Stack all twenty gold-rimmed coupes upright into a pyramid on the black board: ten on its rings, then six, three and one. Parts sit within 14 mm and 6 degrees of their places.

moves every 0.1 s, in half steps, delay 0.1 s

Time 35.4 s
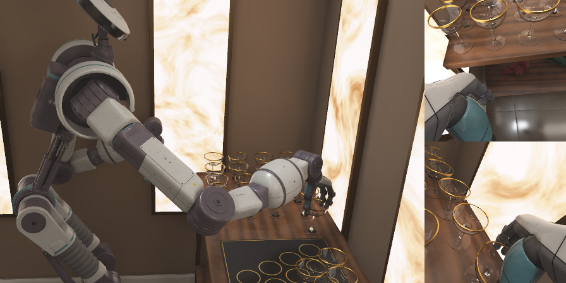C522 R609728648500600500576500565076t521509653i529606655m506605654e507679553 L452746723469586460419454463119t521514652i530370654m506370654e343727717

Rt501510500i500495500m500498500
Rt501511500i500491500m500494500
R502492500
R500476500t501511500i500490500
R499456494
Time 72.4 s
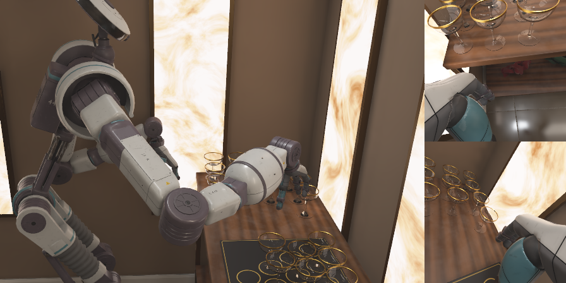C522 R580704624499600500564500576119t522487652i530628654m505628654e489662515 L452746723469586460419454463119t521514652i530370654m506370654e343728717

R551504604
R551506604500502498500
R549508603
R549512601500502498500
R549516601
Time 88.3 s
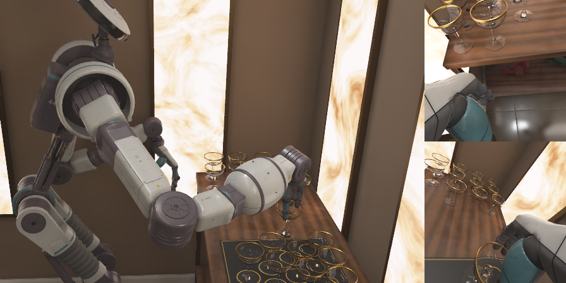C522 R577707605500600500541500591074t522510653i530605655m506604654e483662510 L452746723469586460419454463119t521514652i530370654m506370654e343728717

R515550476
R508534489
R502518498
hold
hold
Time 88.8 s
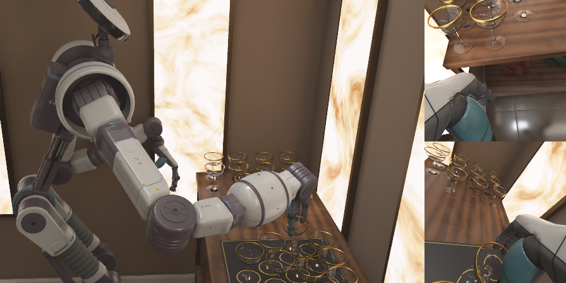C522 R581717600500600500540500592074t522510653i530605655m506604654e482665511 L452746723469586460419454463119t521514652i530370654m506370654e343728717

hold
hold
R499514496503500496500
R497528492503500494500
R495532491503500494500
R497526494
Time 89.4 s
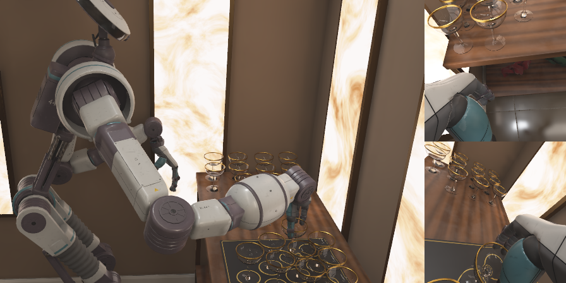C522 R580720600502600501540499592074t522510653i530605655m506604654e480665510 L452746723469586460419454463119t521514652i530370654m506370654e343728717

R498520498500500498500
R500514500
R500508500
R500502500
hold
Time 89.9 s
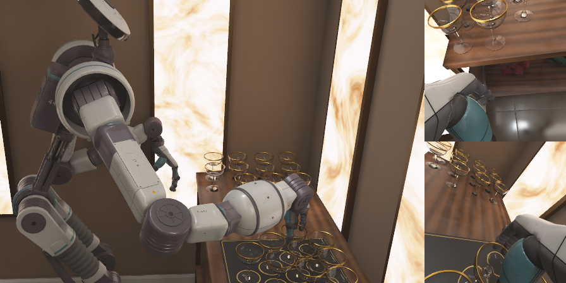C522 R580725599504600501540497592074t521510653i530605655m506604654e478667510 L452746723469586460419454463119t521514652i530370654m506370654e343728717

hold
Rt500506500i499496500m500498500
Rt501500500i500499500m500499500
Rt500499500i500501500m500501500
hold
R498498500t500499500i500501500m500501500
Ri500501500m500502500
R500498500t500495500i500506500m500506500
Rt500492500i500509500m500510500
R502496500t500494500i500507500
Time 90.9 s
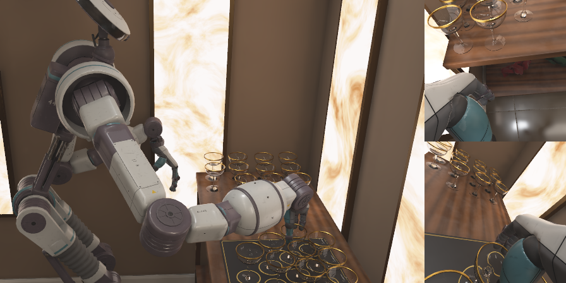C522 R580725599504600501540497592082t521506653i530609655m506608654e478666510 L452746723469586460419454463119t521514652i530370654m506370654e343728717

R500492500
R500480500
R500466500
R500458500500500502500
R500460500499500504500
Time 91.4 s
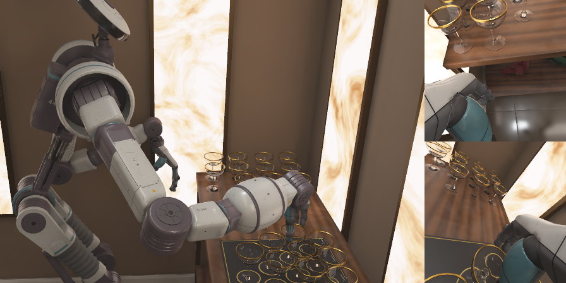C522 R580721599504600501540497592095t521500653i530615655m506615654e479665509 L452746723469586460419454463119t521514652i530370654m506370654e343728717

R502476500
hold
R500500500
hold
hold
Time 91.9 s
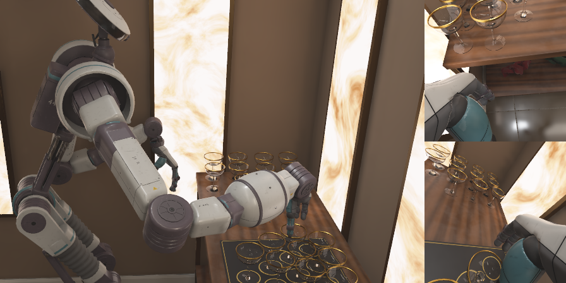C522 R580715599502600501540498592095t521500653i530615655m506615654e480663509 L452746723469586460419454463119t521514652i530370654m506370654e343728717

hold
R500484500497500504500t500497500i500504500m500504500
R500466502t500493500i500507500m500508500
R496450514497500504500t500491500i500506501m500510500
R490450533t500492499i500505500m500509500e515486506
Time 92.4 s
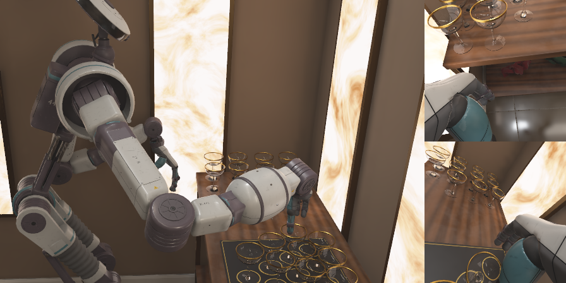C522 R580712599501600500540499592103t521496653i530620655m506620654e481662509 L453746723469586460419454463119t521514652i530370654m506370654e343728717

R480456562500502500500t500495499i500505499
R470466587
R464480602500502500500
R464486606500504500500
R463494608500504500500i500501500
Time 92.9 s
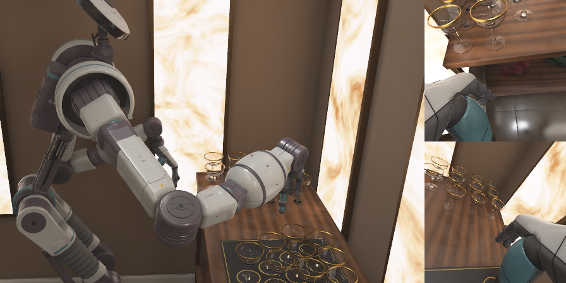C522 R574701617500600500541500591119t521488652i530627654m506628655e487663514 L452746723469586460419454463119t521514652i530370654m506370654e343727717

R463498608502504500500
R461502608502504500500
R461504608502504500500
R463508608500506500500
R463508608500506500500
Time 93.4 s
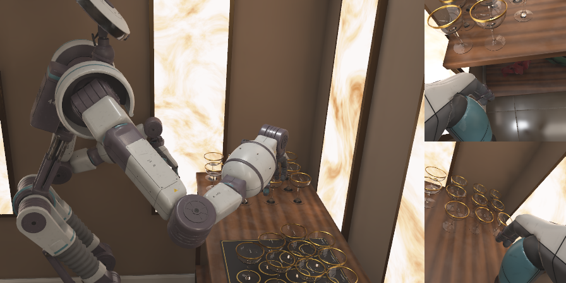C522 R564701646500600500545500589119t521488652i530628654m506628654e495674530 L452746723469586460419454463119t521514652i530370654m506370654e343727717

R463512608500504498500
R463512608502504498500
R462516606502504500500
R462518606500504500500
R464526604500504500500
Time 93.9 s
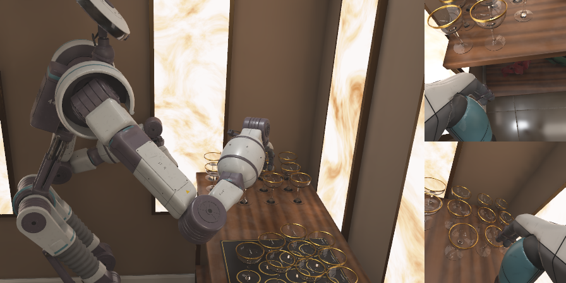C522 R554705674499600500549500587119t521488652i530628654m506628654e502685551 L452746723469586460419454463119t521514652i530370654m506370654e343727717

R466532600
R471540583500502498500
R477542564500502498500
R485540538
R494532517
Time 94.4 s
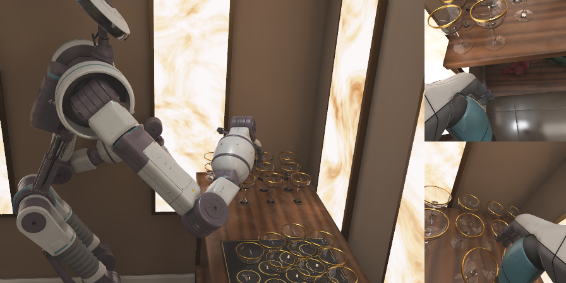C522 R546714698500600499551501586119t521488652i530628654m506628654e503694572 L452746723469586460419454463119t521514652i530370654m506370654e343727717

R499518504
L500500500
hold
R500500500
R500504500t500504501i500498500m500498500
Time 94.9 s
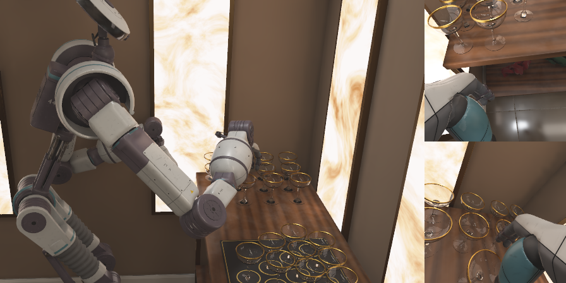C522 R545718700500600499551500586119t521488652i530628654m506628654e502696573 L452746723469586460419454463119t521514652i530370654m506370654e343727717

R500524502t500508501i500495501m500495500
R498542502t500510501i500492500m500492500e489512492
R498548502t500510500i500491500m500490500e489512492
R500538500t500510500i500491500m500489500
R500522500t500510500i500491500m500489500
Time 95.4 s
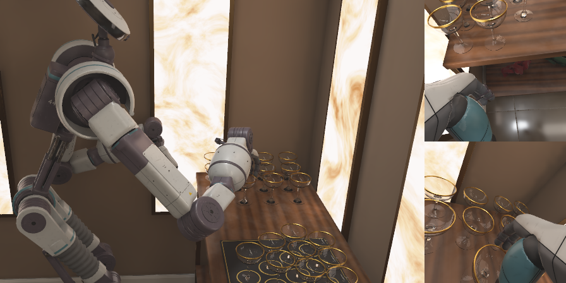C522 R545726701500600499551501586097t521501654i530617655m506618654e500698572 L452746723469586460419454463119t521514652i530370654m506370654e343727717

R500506500502500500500t500510500i500490500m500490500
Rt500509500i500489500m500490500
R500500500t500499500i500501500m500501500
Rt500502500i500501500m500502500
Rt500507500i500498500m500501500
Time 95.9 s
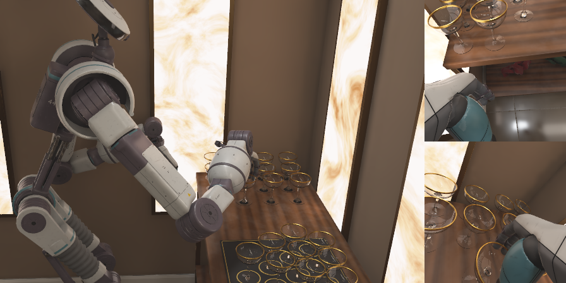C522 R545728701500600500551500586079t521508654i530608655m506607655e499698572 L452746723469586460419454463119t521514652i530370654m506370654e343727717

R500498500t500509500i500495500m500498500
R500484500t501511500i500492500m500495500
R500464500i500491500m500494500
R500436500500502500500t501510499i500491500
R500414500500506500500t501511499
R500402498500512500500
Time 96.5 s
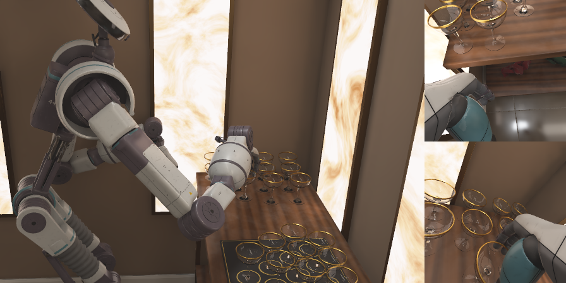C522 R545721701500600500552500586074t522512654i530607655m506606655e501697573 L453746723469586460419454463119t521514652i530370654m506370654e343727717

R503400494500518500500
R511412481498520500500
R523426465498522500500
R538448443500524502500
R551464424500528502500e506476454
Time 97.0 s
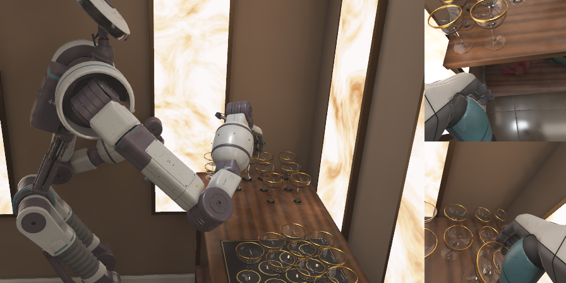C522 R548697697500600500564500577074t522512653i530607655m506606655e507690575 L452746723469586460419454463119t521514652i530370654m506370654e343727717

R556480413500532500500
R559492409498536500500
R561504407498536500500
R561508407500536500500
R561514407500538500500
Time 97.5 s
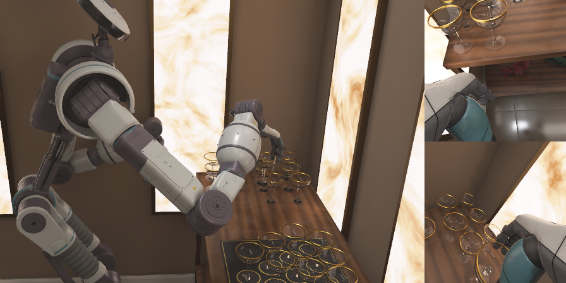C522 R562692675500600500584500554074t522512653i530607655m506606655e506686562 L452746723469586460419454463119t521514652i530370654m506370654e343727717

R559516409498538500500e484492453
R558518411498538500500e486490458
R561522409498538498500
R559526409498536500500
R559526409498534500500
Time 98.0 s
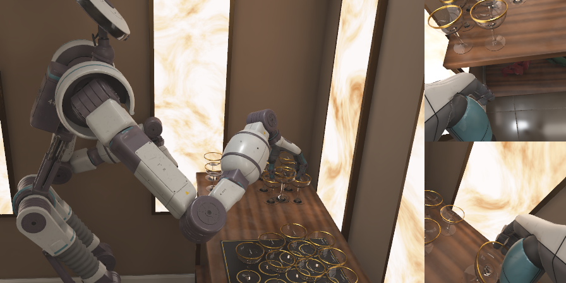C522 R578697650500600501597500522074t522512653i530607655m506606655e501685550 L452746723469586460419454463119t521514652i530370654m506370654e343727717

R558528411500532500500
R558532413500530498500e486494470
R556540415498526498500
R553544420498524500500
R543548433498518500500
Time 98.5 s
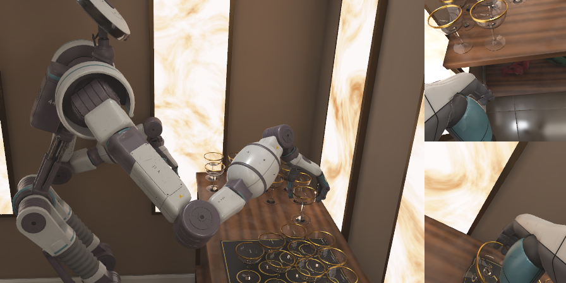C522 R594705626500600501600500494074t522512653i530607655m506606655e497684542 L452746723469586460419454463119t521514652i530370654m506370654e343727717

R533548450500512498500
R520542472
R510532487
R502518498498500500500
hold
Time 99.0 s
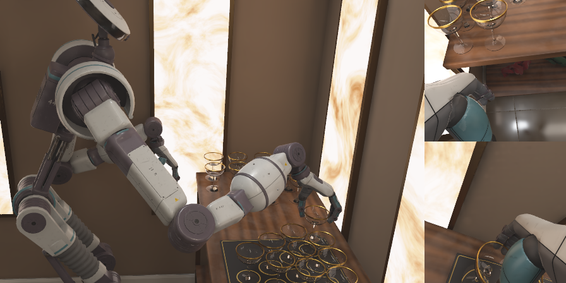C522 R601716615500600501599500484074t522512653i530607655m506606655e493686540 L453746723469586460419454463119t521514652i530370654m506370654e343727717

hold
hold
R495516493
R491530489
R491536489
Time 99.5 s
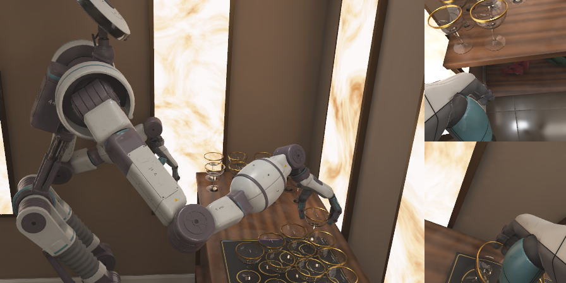C522 R601718614500600500599500484074t522512653i530607655m506606655e493686540 L453746723469586460419454463119t521514652i530370654m506370654e343727717

R495528493e489502488
R499522496
R500514498
hold
hold
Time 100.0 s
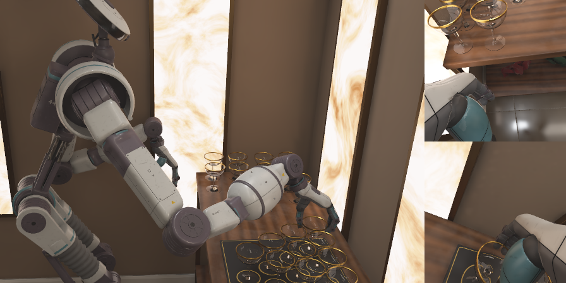C522 R600725612500600500599500484074t522512653i530607655m506605655e490688538 L453746723469586460419454463119t521514652i530370654m506370654e343727717

hold
Rt500508500i499494500m501497499
Rt500503500i500498500m500499500
Rt500499500i500501500m500501500
hold
Ri500501500m500501500
Rt500499500i500501500m500501500
R500498500t500497500i500503500m500503500
Rt500492500i500506500m500507500
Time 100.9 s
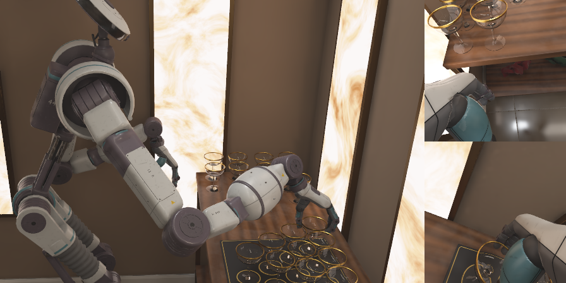C522 R600726612500600500599500484078t522510653i530608655m506607655e490688538 L452746723469586460419454463119t521514652i530370654m506370654e343727717

R500496500t500488500i500509500m500509500
R500492500t500488500i500510500m500510500
R500478500t500490500i500511500m500510500
R500460502t500492500i500509500m500511500
R498442514500496500500t500494499i500507499m500509500
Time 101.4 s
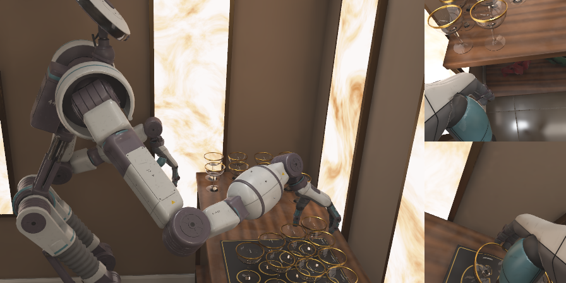C522 R600723612500600500599500484107t521494653i530623655m506620655e491687538 L452746723469586460419454463119t521514652i530370654m506370654e343727717

R492432529500492500500i499502499
R484436556500486500500
R477446580500478500500
R473462597500470500500e528494534
R474474601500464500500
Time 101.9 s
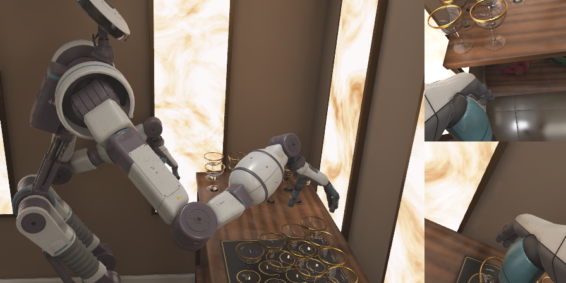C522 R597708623500600500600500494119t521488652i530628654m506629655e496685542 L452746723469586460419454463119t521514652i530370654m506370654e343727717

R473486599500462500500
R473494597500462500500
R475496594502462500500
R476498592502462502500
R476500590502462502500
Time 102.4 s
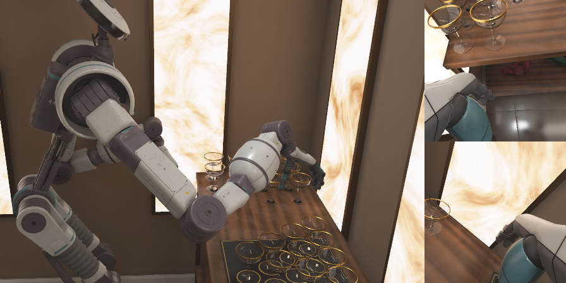C522 R590704650501600499596500528119t521488652i529628654m506629655e502685552 L452746723469586460419454463119t521514652i530370654m506370654e343727717

R476502590502462500500
R476506590502462500500e519500541
R473508593502462500500e520500545
R473512597502464500500
R472516601500464500500
